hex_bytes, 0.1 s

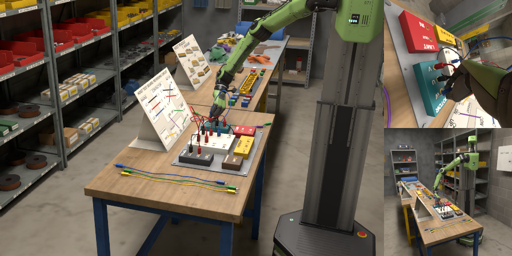R 108 812 1994, -48 87 -9, 19 1 -98, 0, tips 5 37 124, 16 55 126, 7 46 63, -10 44 56. Base. Camera 1676, 0 40 92, 100 -1 0

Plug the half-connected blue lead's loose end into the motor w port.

800800800800800800FFF800800800800800800800800800800800800800800800
